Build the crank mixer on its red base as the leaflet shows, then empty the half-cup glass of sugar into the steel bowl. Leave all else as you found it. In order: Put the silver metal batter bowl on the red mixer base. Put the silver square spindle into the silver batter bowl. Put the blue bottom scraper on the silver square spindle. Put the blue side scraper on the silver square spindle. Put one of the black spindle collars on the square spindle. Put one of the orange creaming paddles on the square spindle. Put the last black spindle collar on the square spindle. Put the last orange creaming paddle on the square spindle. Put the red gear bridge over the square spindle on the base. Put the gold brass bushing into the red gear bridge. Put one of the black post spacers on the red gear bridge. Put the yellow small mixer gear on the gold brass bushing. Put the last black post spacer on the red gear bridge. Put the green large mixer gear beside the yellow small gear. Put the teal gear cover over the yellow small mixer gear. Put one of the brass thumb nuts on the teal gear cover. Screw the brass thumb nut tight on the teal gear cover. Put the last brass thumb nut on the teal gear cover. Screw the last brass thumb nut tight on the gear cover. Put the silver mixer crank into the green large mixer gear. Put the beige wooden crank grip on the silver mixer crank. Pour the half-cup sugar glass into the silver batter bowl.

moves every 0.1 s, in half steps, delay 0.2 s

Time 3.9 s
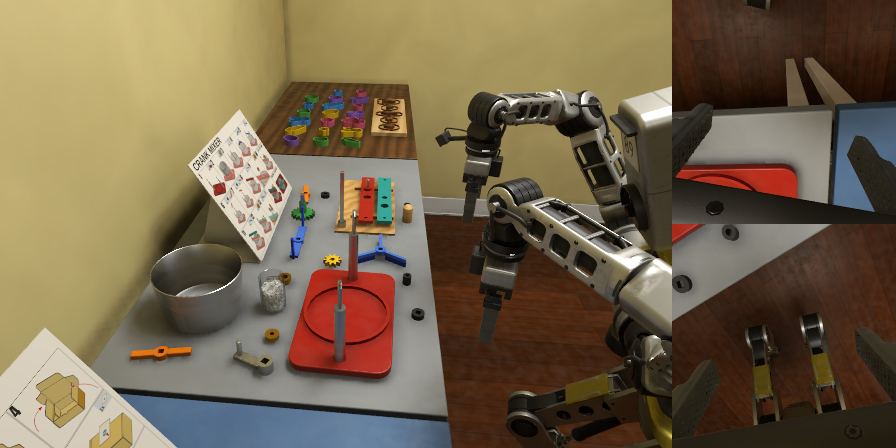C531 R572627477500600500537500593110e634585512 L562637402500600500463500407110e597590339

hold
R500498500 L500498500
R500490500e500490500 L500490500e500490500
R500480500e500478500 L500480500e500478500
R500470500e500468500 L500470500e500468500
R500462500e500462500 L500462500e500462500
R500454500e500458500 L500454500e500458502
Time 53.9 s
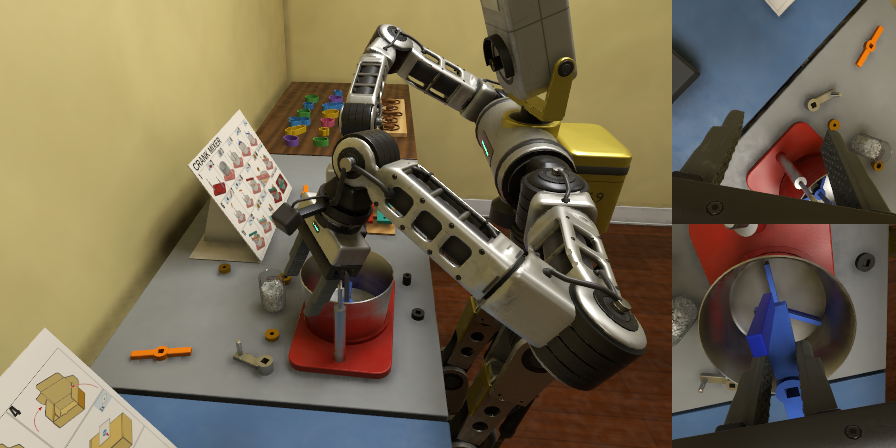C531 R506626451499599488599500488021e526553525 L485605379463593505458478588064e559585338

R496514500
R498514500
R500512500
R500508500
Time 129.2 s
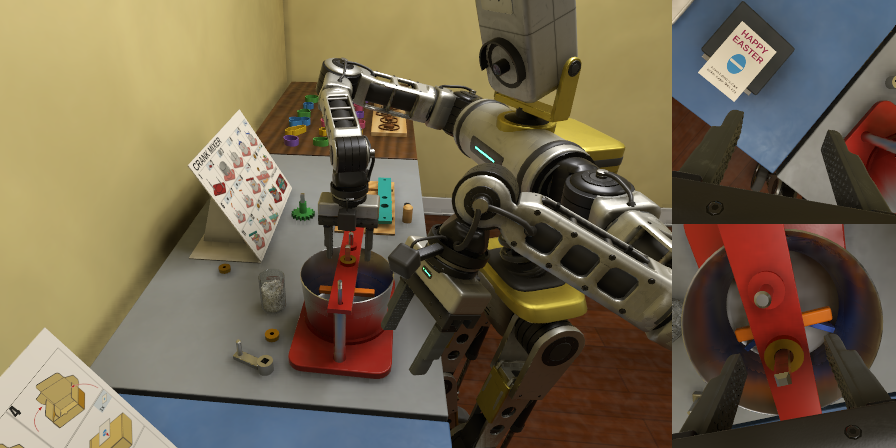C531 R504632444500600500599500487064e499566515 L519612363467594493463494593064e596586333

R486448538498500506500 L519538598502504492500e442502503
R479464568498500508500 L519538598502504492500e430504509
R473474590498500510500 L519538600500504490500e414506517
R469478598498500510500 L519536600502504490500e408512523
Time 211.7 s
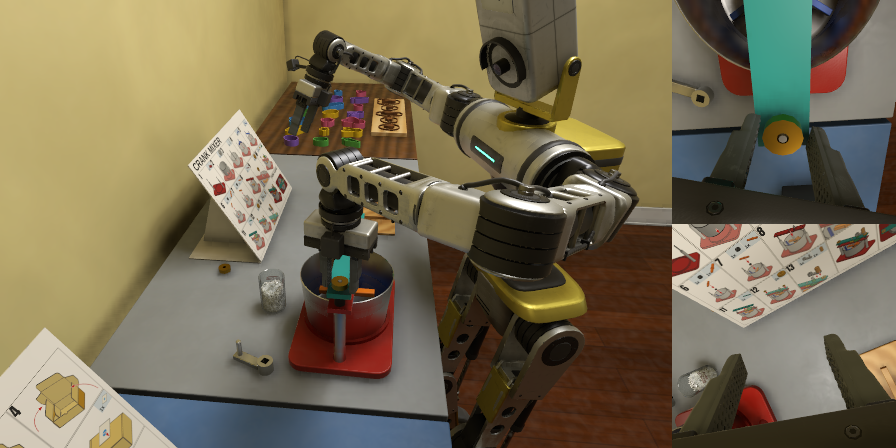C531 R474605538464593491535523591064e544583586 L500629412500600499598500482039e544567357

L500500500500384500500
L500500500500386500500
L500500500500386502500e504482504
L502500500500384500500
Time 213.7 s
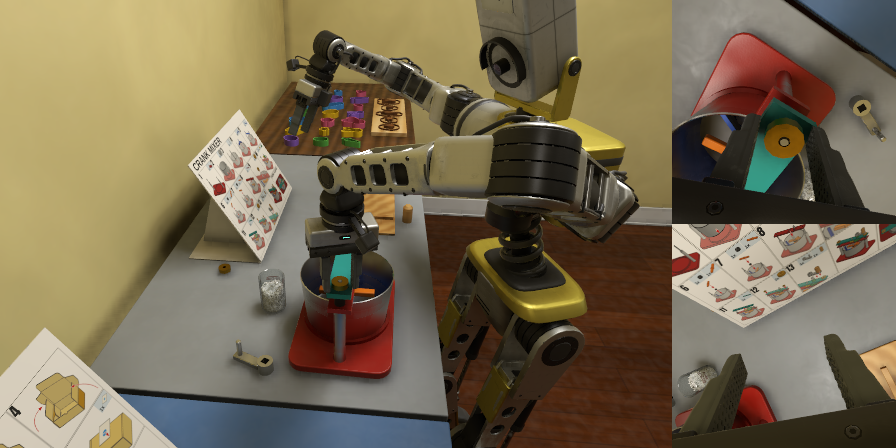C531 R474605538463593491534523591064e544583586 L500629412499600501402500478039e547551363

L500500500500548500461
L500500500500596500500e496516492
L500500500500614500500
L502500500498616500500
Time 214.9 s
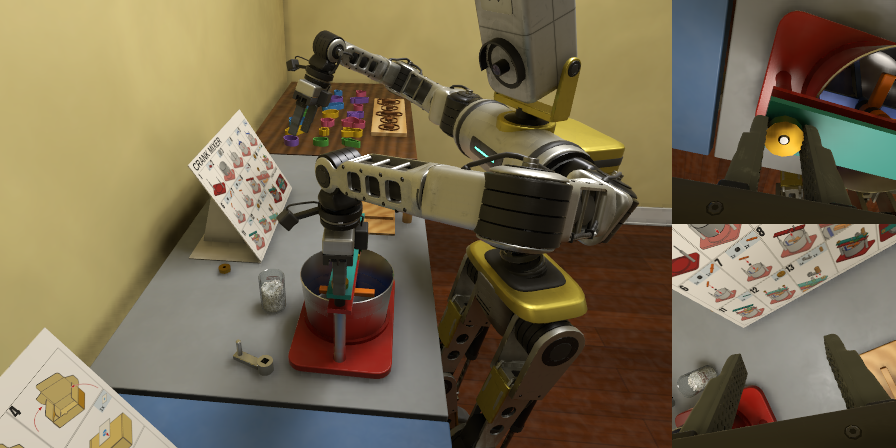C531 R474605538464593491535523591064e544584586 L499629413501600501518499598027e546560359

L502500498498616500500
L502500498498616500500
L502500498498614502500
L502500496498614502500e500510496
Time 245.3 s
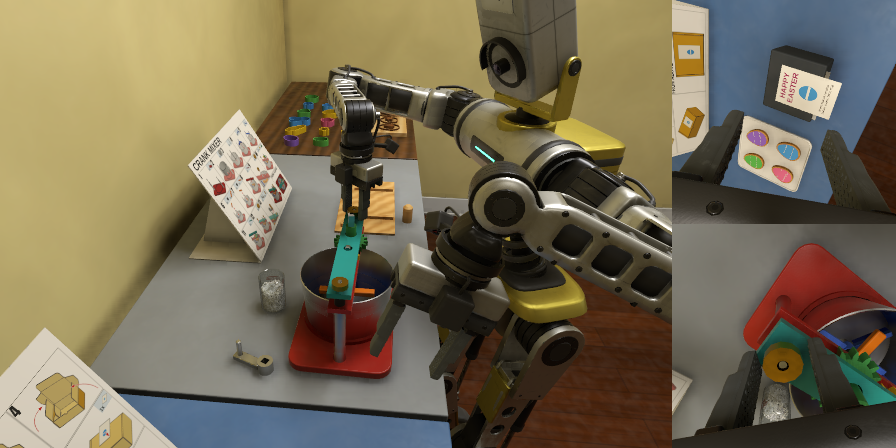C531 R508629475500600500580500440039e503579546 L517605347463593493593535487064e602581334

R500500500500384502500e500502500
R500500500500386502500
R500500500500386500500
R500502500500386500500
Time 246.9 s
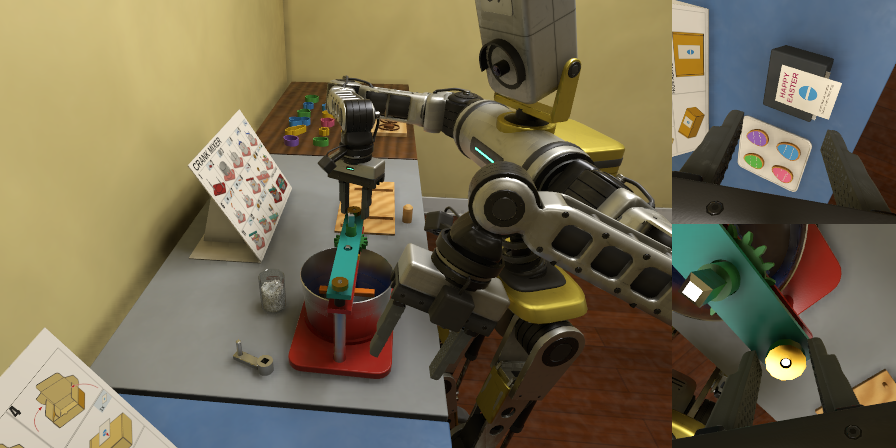C531 R508629475500600499406501535039e503586546 L517605347463593493593535487064e601581334

hold
hold
R500500500500548500461
R500500500500598500500
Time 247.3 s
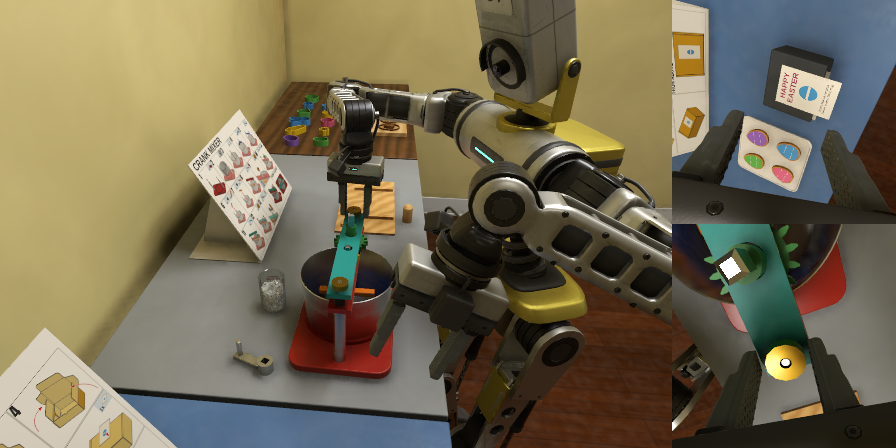C531 R508629475500600499403501525039e503586546 L517605347463593493593535487064e601581334

R502500498500616498500e500490500
R502500498500616498500
R502500498500618500500
R502500498500618500500
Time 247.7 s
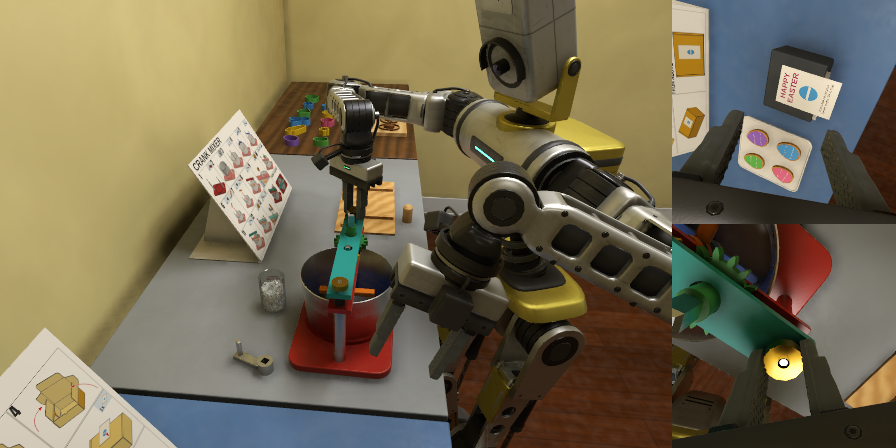C531 R508629475500600500449500586027e503585546 L517605347463593493593536487064e602580334

R500500500498618498500e504488506
R500500500498618498500
R500500500500618500500
R500500500500616500500
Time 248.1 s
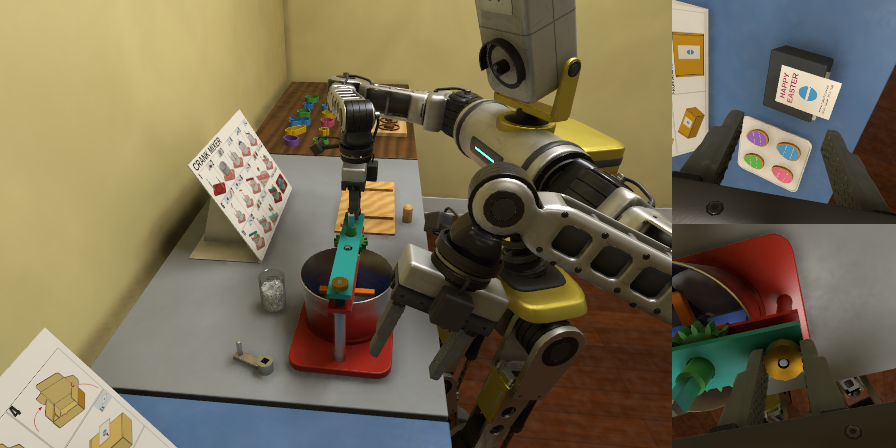C531 R508629474500600500535500594027e503583546 L517605347464593493593535487064e601581334

R502500500498616500500
R502500502500618500500
R502500502500618500500
R502500502500618500500e502484504
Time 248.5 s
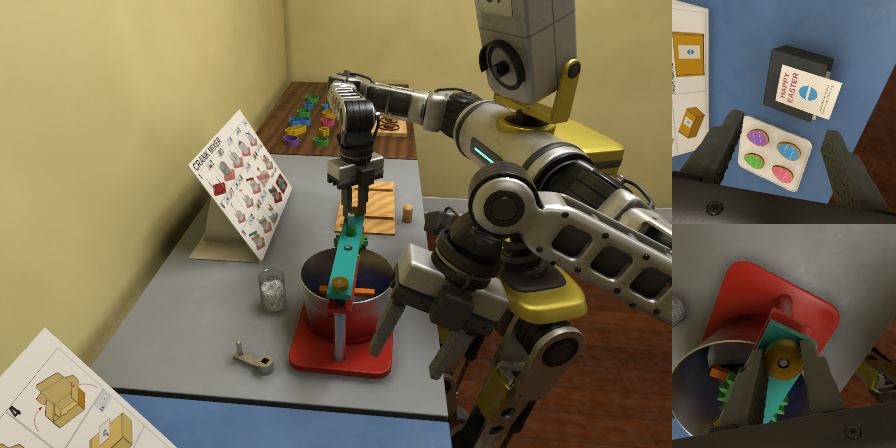C531 R508629474500600500594501533027e503581546 L517605347464593493593535487064e601581334

R502500502500616500500
R502500502500616500500
R504500502500618498500
R504500502500618498500
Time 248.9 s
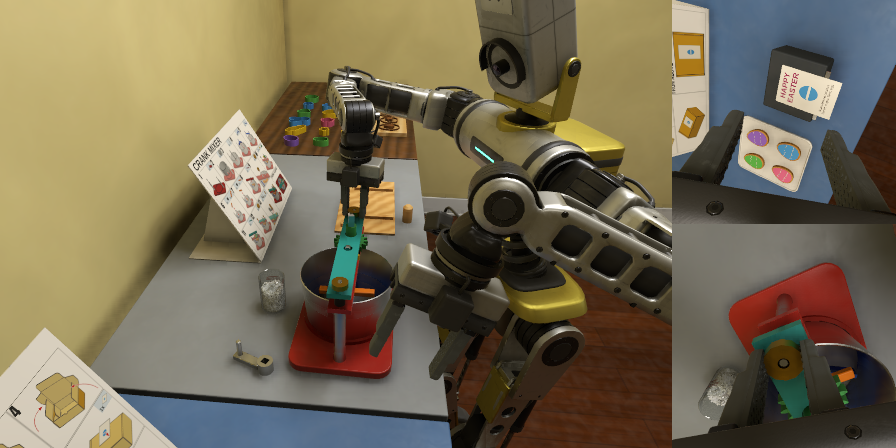C531 R508629474499600500586501449027e503579546 L517605347463593493593535487064e601581334

R504500502500616500500
R504500502500616500500
R504500500498618498500e502488500
R504500500498618498500
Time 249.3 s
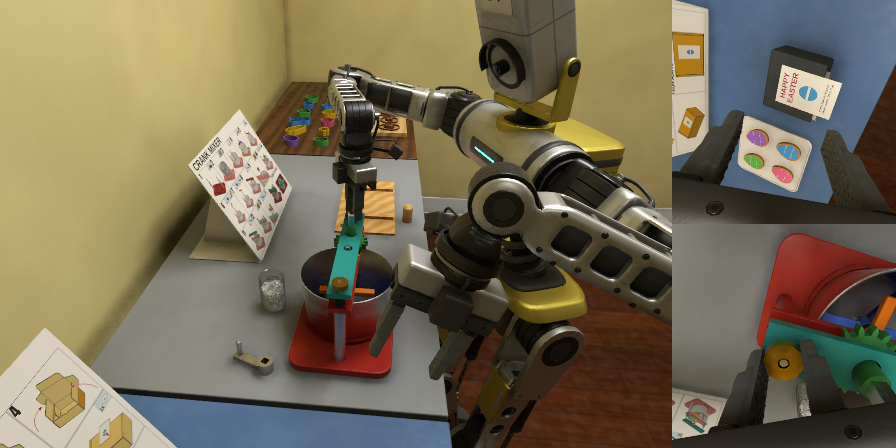C531 R508629475499600501515501401027e503578546 L517605347464593493593535487064e601581334

R504500500498616500500
R504500500500616500500
R504500500498618498500e504488500
R504500498498610500500
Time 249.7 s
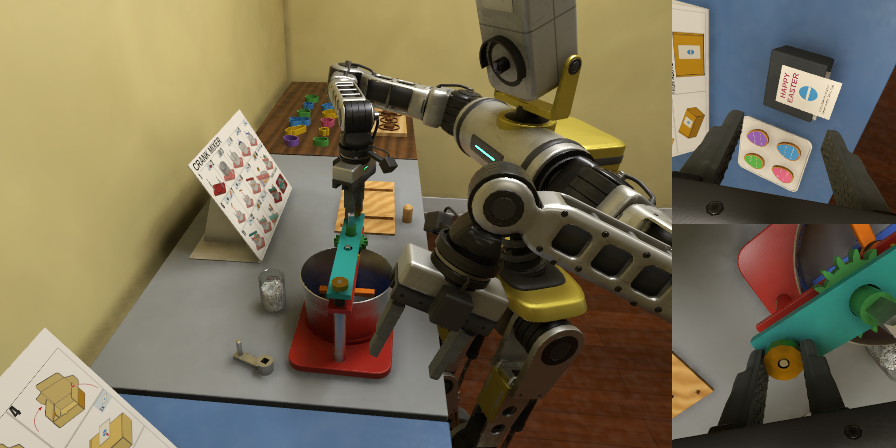C531 R508629475500600501434500425027e504576546 L517605347464593493593535487064e602580334

R504500498500568500500
R504500498500524500500
hold
hold
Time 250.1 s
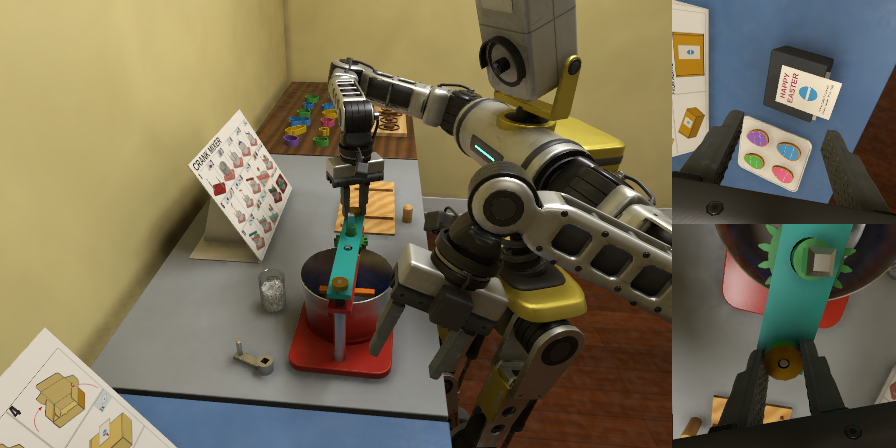C531 R508629475500600500405500469027e504574547 L517605347464593493593535487064e602580334

R500500500500500500500
hold
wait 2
R502500498500450500512
R504500498500400500500
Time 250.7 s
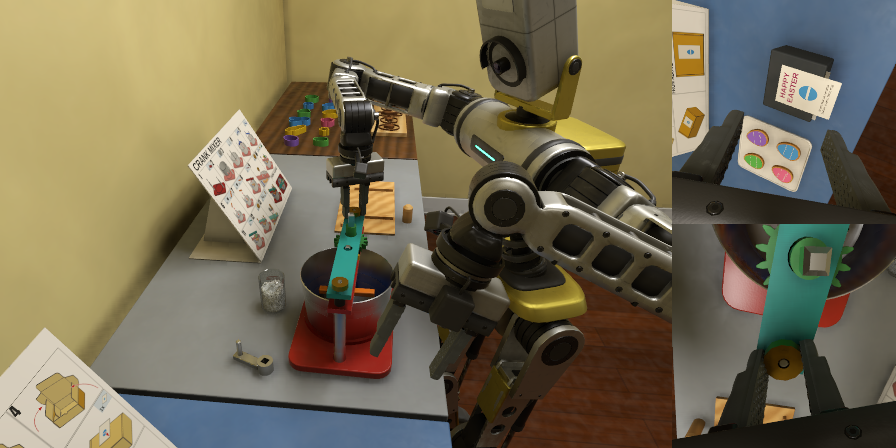C531 R508629475500600500405500469027e504574547 L517605347463593493593535487064e602580334

R504500498500382500500
R500500500500382500500
R498500500500384500500
R500500500500384500500e500502502
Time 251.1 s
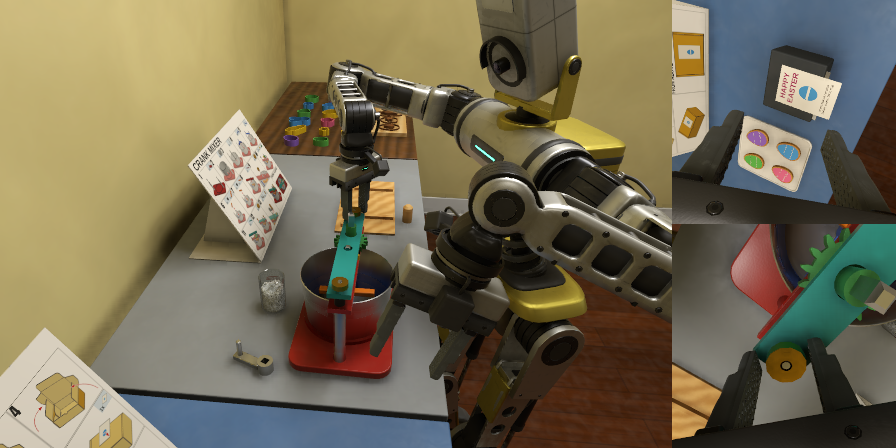C531 R508629474500600500446500416039e504577546 L517605347463593493593535487064e602580334

R500500500500382500500
R500500500500382502500
R500500500500384500500
R500500500500384500500
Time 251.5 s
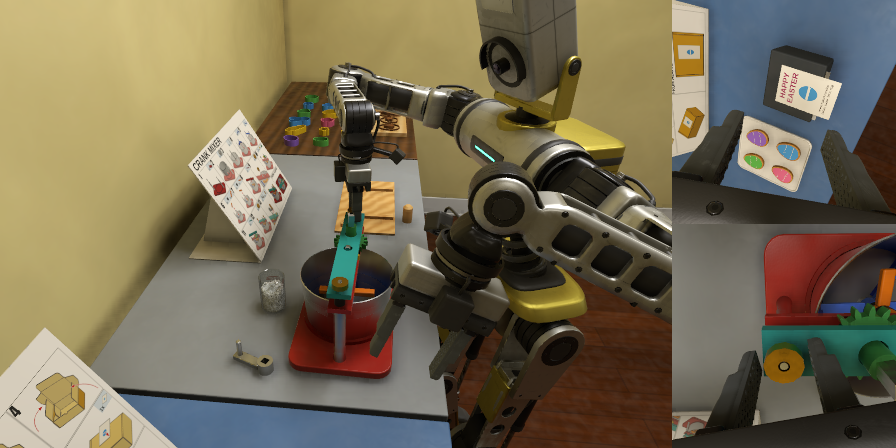C531 R508629475500600500531500405039e503578546 L517605347463593493593535487064e602580334

R500500500500382500500
R500500500500382500500e500502502
R500500500500382500500
R500500500500384500500
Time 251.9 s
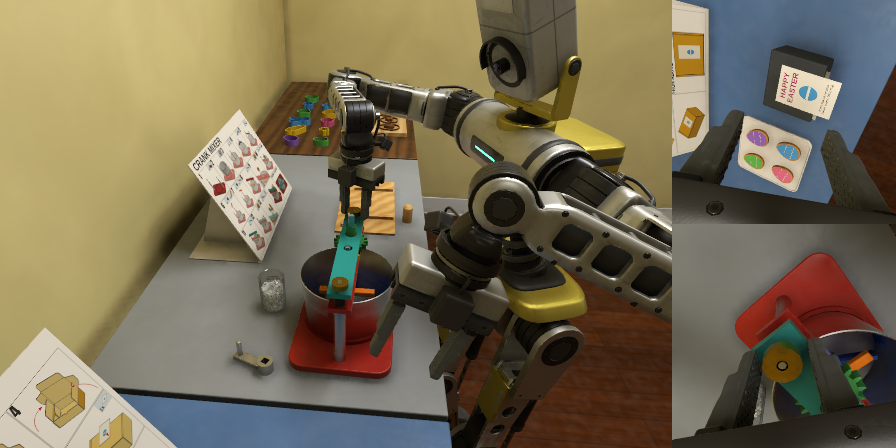C531 R508629475500600500593500463039e503580546 L517605347463593493593535487064e602580334

R500500500500384500500
R500500500500382500500
R500500500500382500500
R500500500500382500500e500504502
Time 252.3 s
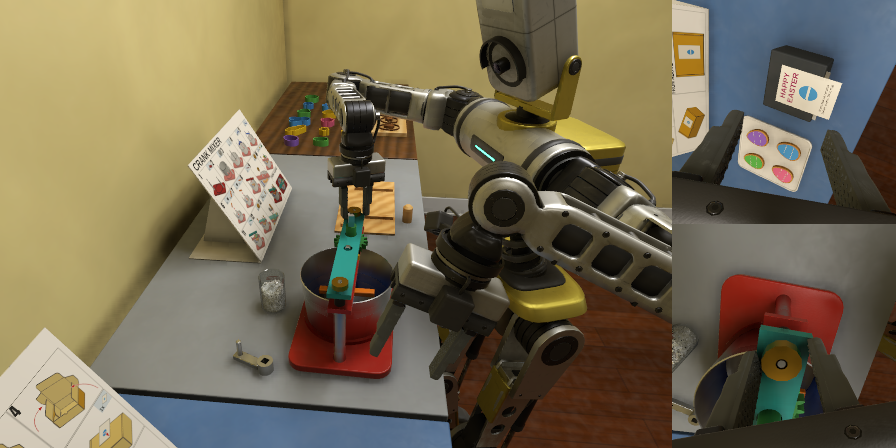C531 R508629475500600500593500538039e503581546 L517605347463593493593535487064e602580334

R500500500500384500500
R500500500500384500500
R500500500500382500500
R500500500500382500500
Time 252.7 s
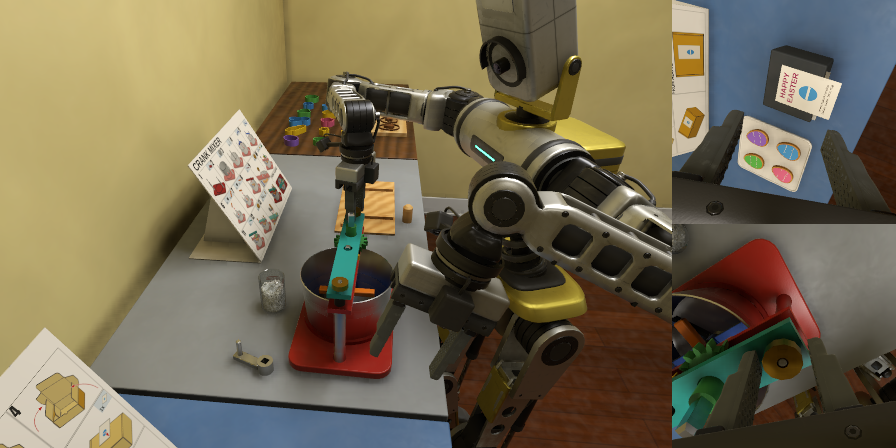C531 R508629475500600500519500598039e503584546 L517605347463593493593535487064e602580334

R500500500500382500500e500500502
R500500500500384500500
R500500500500384502500
R500500500500390502500
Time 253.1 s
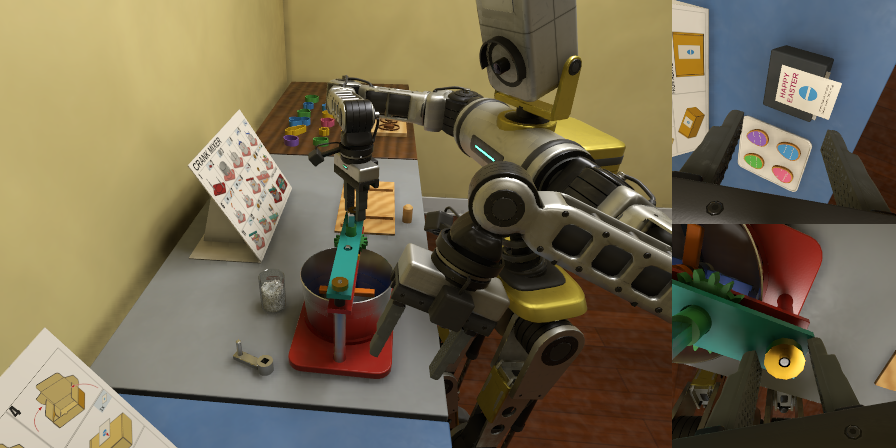C531 R508629475501600500436501577039e503585546 L517605347463593493593535487064e602580334

R500502500500430500500
hold
hold
hold
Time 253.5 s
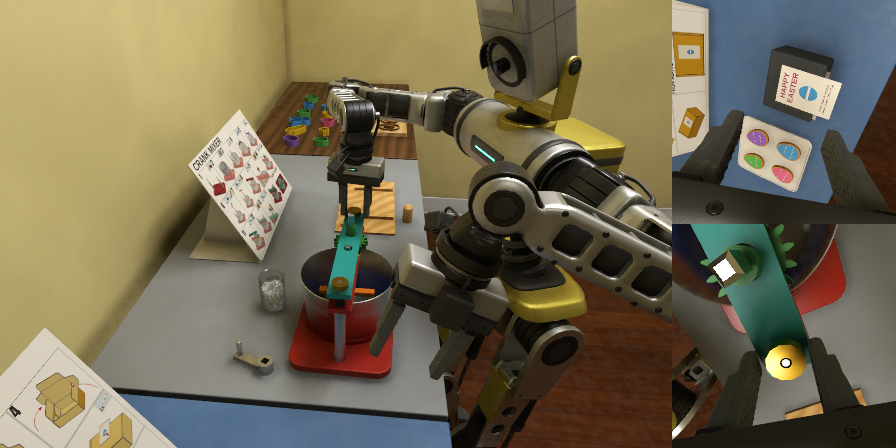C531 R508629475500600500403501524039e503586546 L517605347463593493593535487064e602580334

R500498500500548500461
R500500500500598500500
R500500500500616500500e502486504
R502500498500616498500
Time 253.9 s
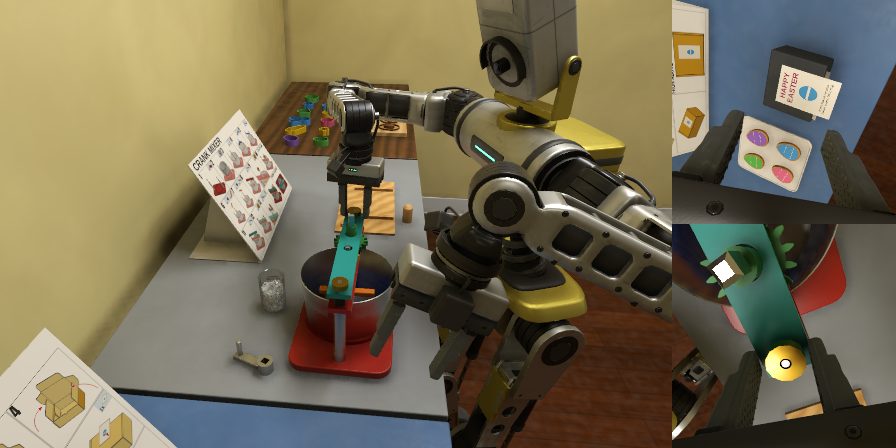C531 R508629475500600499407501538033e503586546 L517605347463593493593535487064e602580334

R502500498500618498500
R502500500498618500500
R502500500498618500500
R502500500500618500500
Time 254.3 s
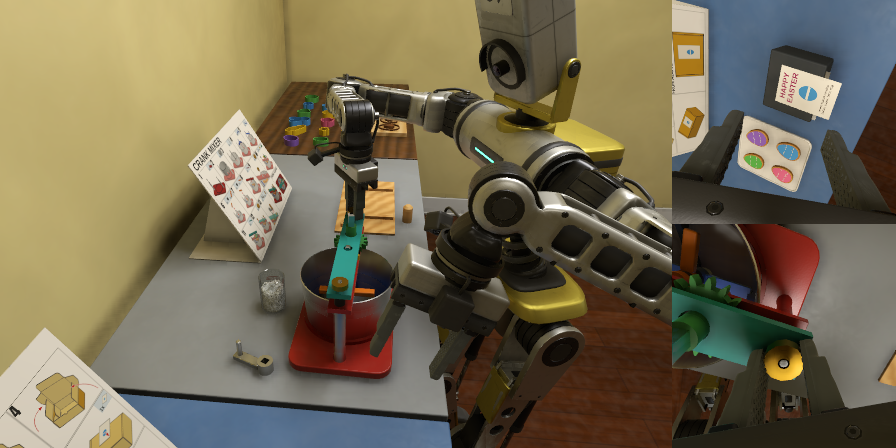C531 R508629475500600500480500598027e503584546 L517605347464593493593535487064e601581334

R502500500498618500500
R502500500498616500500e502488506
R502500500500616500500
R502500500498618500500
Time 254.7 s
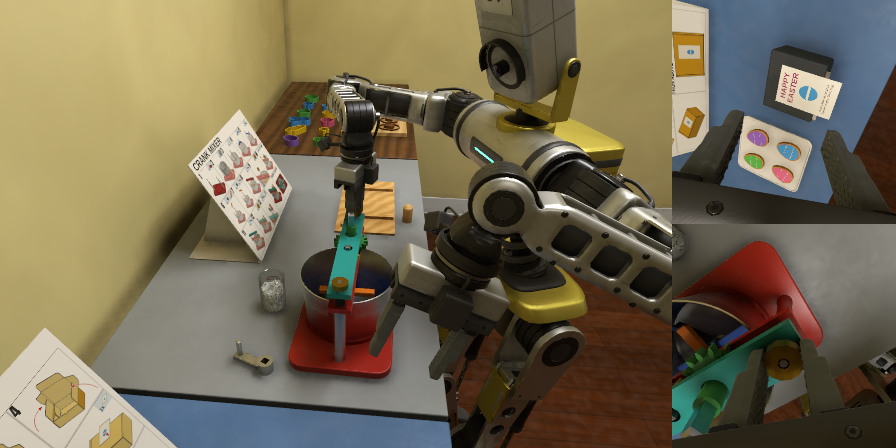C531 R508629474499600500563501578027e503582546 L517605347463593493593535487064e602581334

R502500500498618500500
R502500502498618500500
R502500502500618498500e502490502
R502500502500616498500
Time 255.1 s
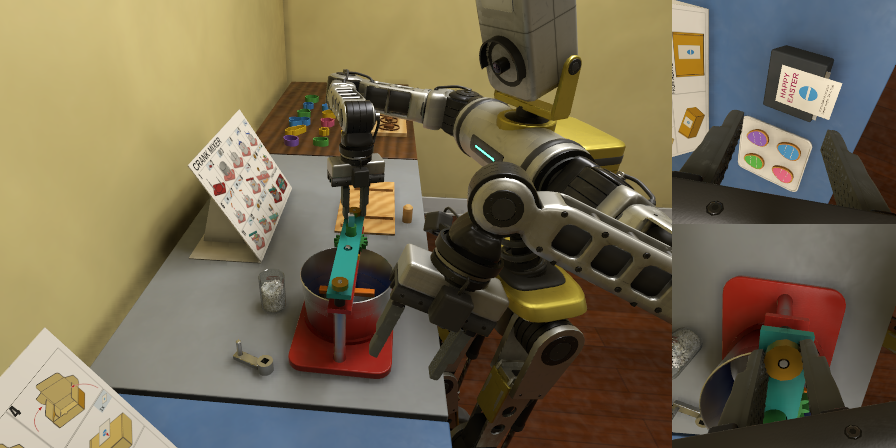C531 R508629474499600500600501501027e503581546 L517605347464593493593535487064e602580334

R504500502500616498500
R504500502500618498500
R504500500498618498500
R504500500498618498500e502490500
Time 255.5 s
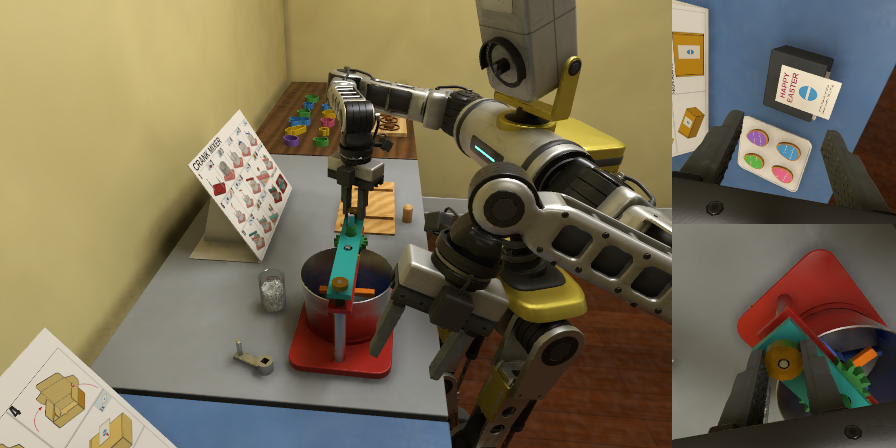C531 R508629474499600500565501424027e503579546 L517605347464593493593535487064e602580334

R504500500498618498500
R504500500498616498500
R504500500500616498500e502490502
R504500500498618498500
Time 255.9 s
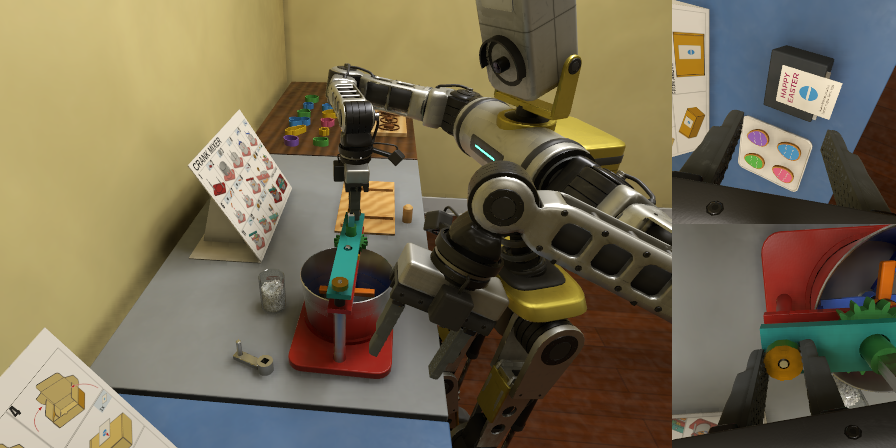C531 R508629475500600500482500402027e503577546 L517605347463593493593535487064e602580334

R504500500498618500500
R504500500500610500500
R504500498500568500500
R504500498500524500500
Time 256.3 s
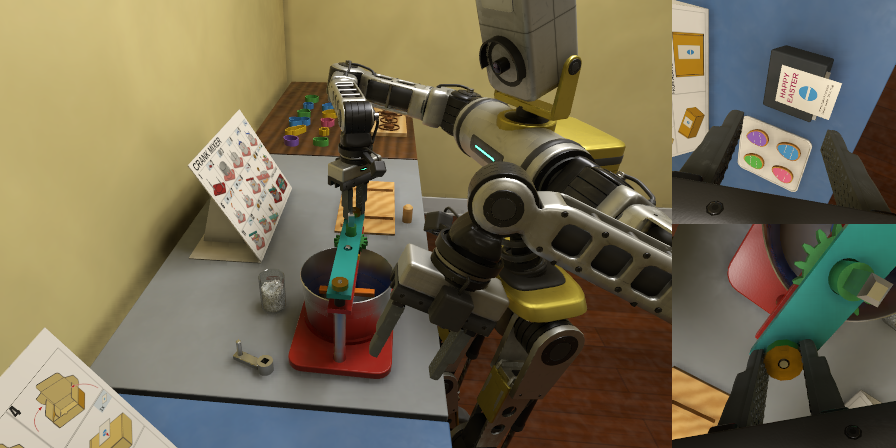C531 R508629475500600500413500450027e504575547 L517605347464593493593535487064e602580334

hold
hold
R500500500500500500500
hold
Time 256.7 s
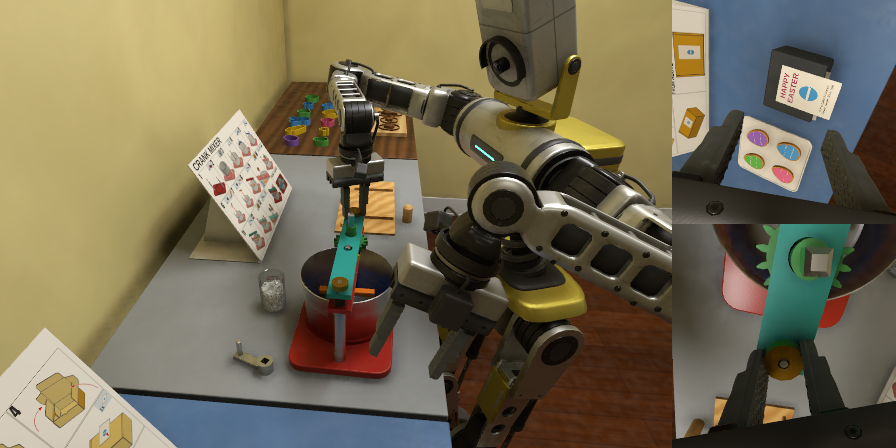C531 R508629475500600500405500469027e504575547 L517605347464593493593535487064e602580334

hold
hold
R502500498500450500512
R504500498500400500500
R502500500500382500500
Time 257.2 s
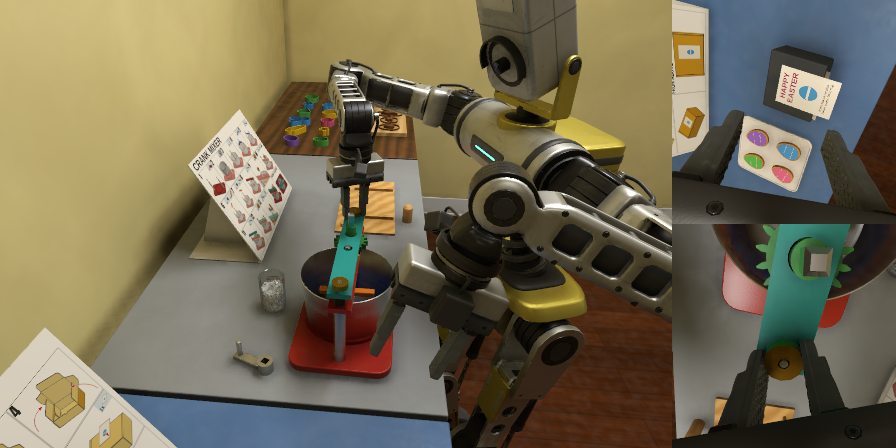C531 R508629475500600500410500456039e504576547 L517605347463593493593535487064e602580334

R500500502500384500500
R498500500500384500500
R500500500500382500500e500502502
R500500500500382500500
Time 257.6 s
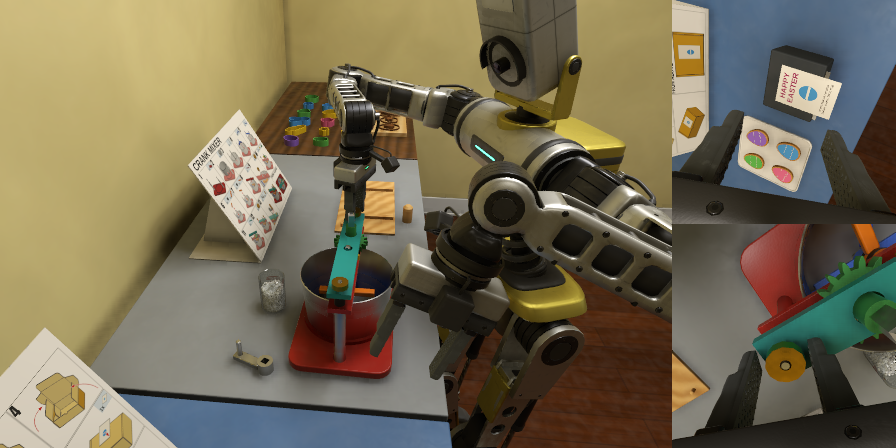C531 R508629475500600500476500403039e503578546 L517605347463593493593535487064e602580334

R500500500500382502500
R500500500500384502500
R500500500500384500500
R500500500500382500500
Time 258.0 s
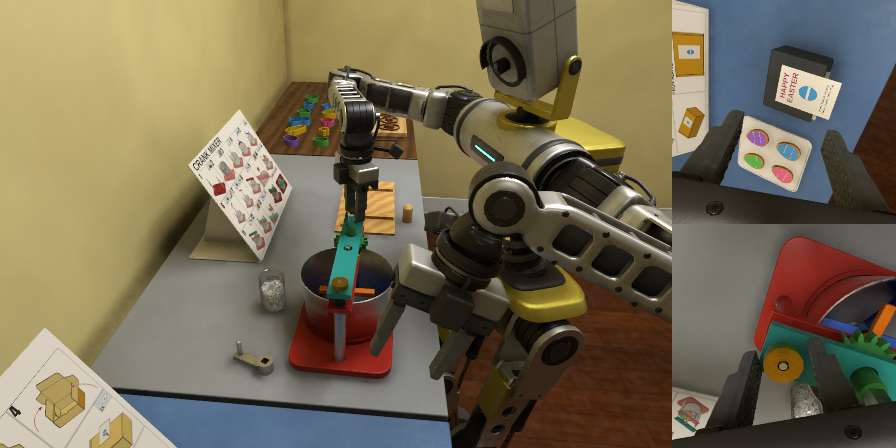C531 R508629475499600500560501420039e503580546 L517605347463593493593535487064e602580334

R500500500500382500500e500504500
R500500500500384500500
R500500500500384500500
R500500500500382500500
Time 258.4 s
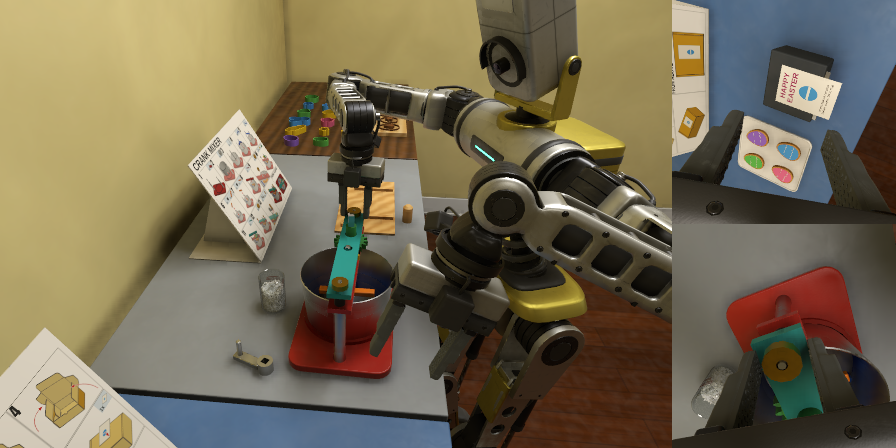C531 R508629475500600500600500495039e503581546 L517605347463593493593535487064e602580334

R500500500500382500500
R500500500500382502500e500502498
R500502500500382502500
R500500500500384500500
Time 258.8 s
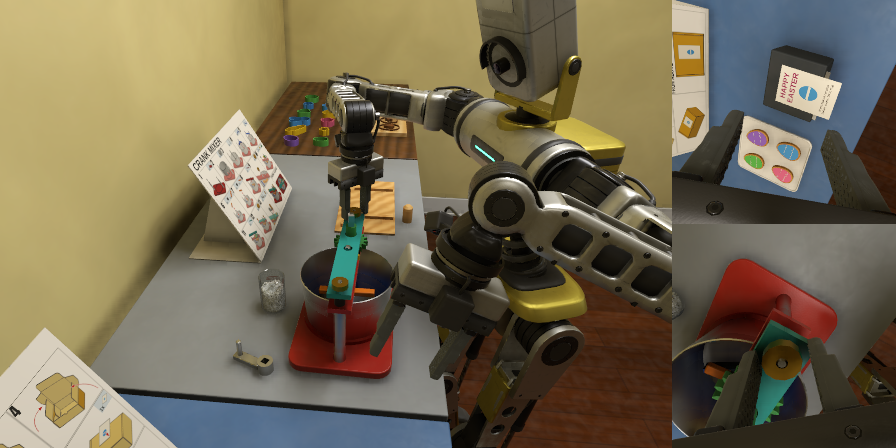C531 R508629475500600499567501574039e503583546 L517605347463593493593535487064e602580334

R500500500500384500500
R500500500500382500500
R500500500500382500500e500502498
R500500500500384500500
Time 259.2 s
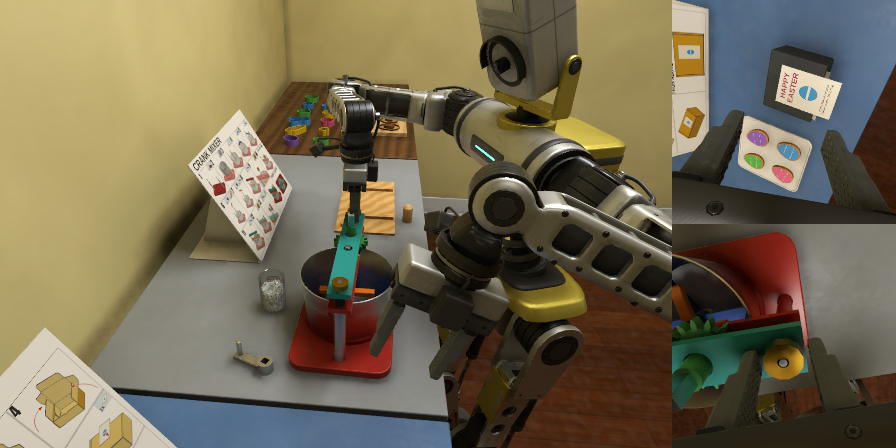C531 R508629475500600499486501599039e503585546 L517605347463593493593535487064e602580334

R500500500500384502500
R500500500500382502500
R500500500502390500500
R500500500502432500500
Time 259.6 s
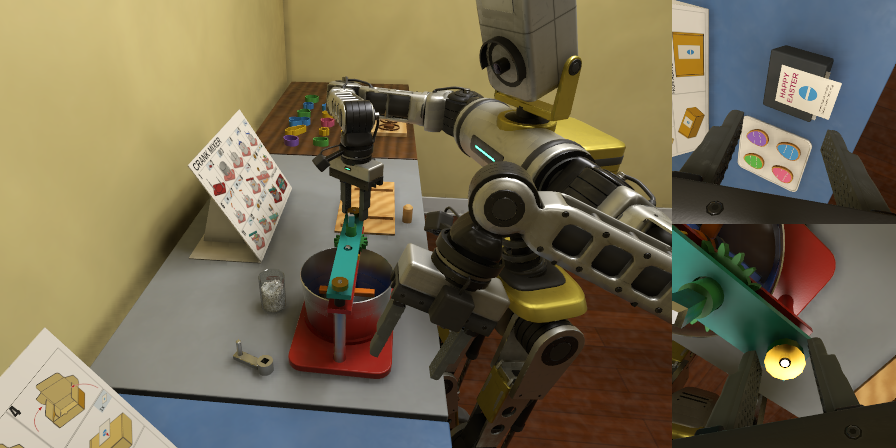C531 R508629475500600499415501552039e503586546 L517605347463593493593535487064e602580334

R500500500500476500500
hold
hold
R500502500500548500461e500490502
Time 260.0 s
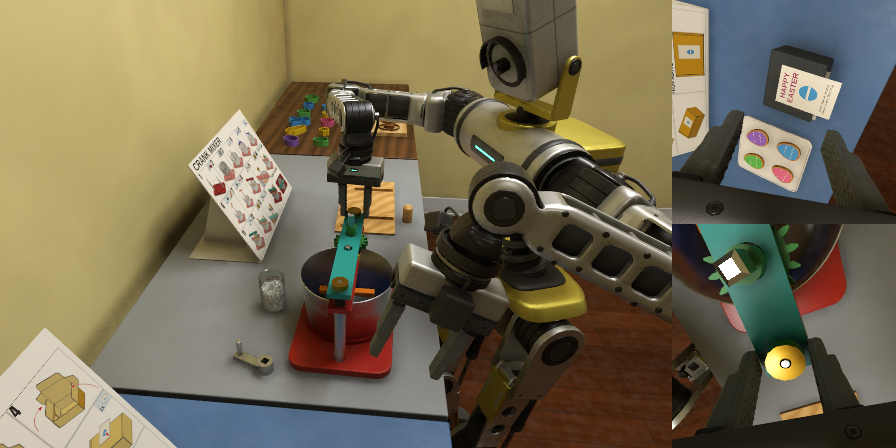C531 R508629475500600500403500524039e503587546 L517605347463593493593535487064e602580334

R500502500500598500500
R502500500500616500500
R502500500500616498500
R502500500498618498500
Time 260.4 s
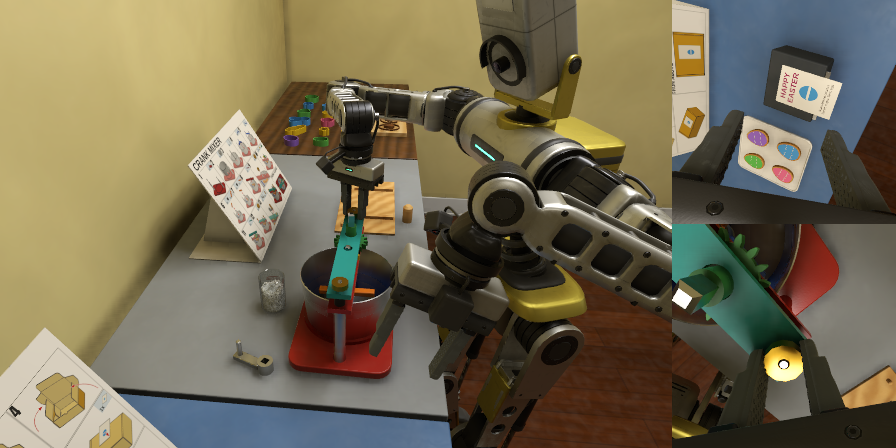C531 R508629475500600500432500573027e503586546 L517605347463593493593535487064e602580334

R502500500498618500500e502492500
R502500500500618500500
R502500500498618498500
R502500500498616498500e502492500
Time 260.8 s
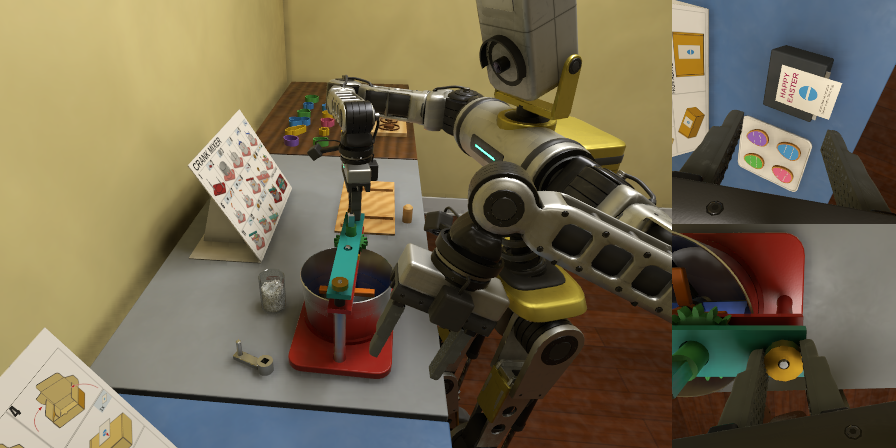C531 R508629475500600500513500599027e503584546 L517605347463593493593535487064e602580334

R502500500500616500500
R502500500500618500500
R502498500498618500500
R502498500498618500500e502490502
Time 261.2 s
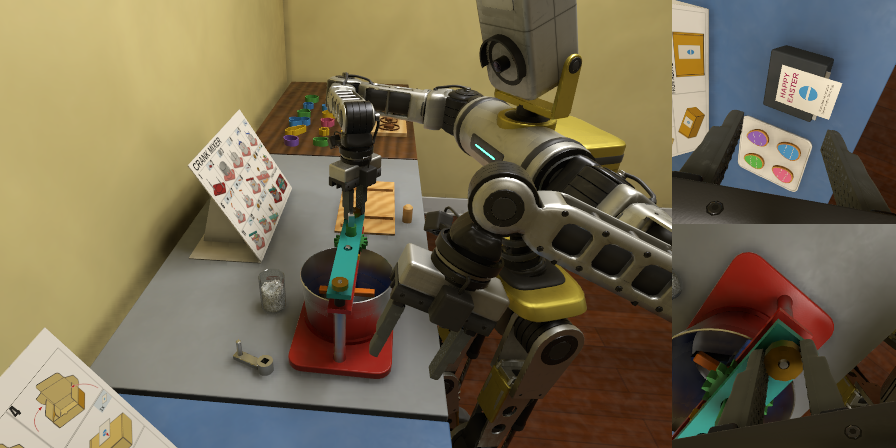C531 R508629474499600500584501553027e503583546 L517605347463593493593535487064e602580334

R502498500498618500500
R502498500498616500500
R502498500498616500500e502488502
R502498500500618500500
